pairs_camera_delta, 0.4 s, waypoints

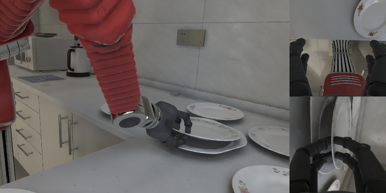R 107 92 643, 61 30 73, 35 -93 8, 0, tips 18 -14 145, 18 -2 142, -18 -1 142, -18 -14 144. L -239 -249 972, -5 97 24, 71 21 -67, 126, tips 18 74 147, 18 -74 147, -18 -74 147, -18 74 147. Camera 1120, 5 -97 -24

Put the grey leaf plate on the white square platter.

R: position x=+0 y=+6 z=+1 rotation rx=-7.3 ry=-2.1 rz=+6.7 thumb thumb_x=+0 thumb_y=+24 thumb_z=-13 index index_x=+0 index_y=-32 index_z=-28 middle middle_x=+0 middle_y=-34 middle_z=-31 ring ring_x=+0 ring_y=+39 ring_z=-25 | L: position x=+0 y=+0 z=+1
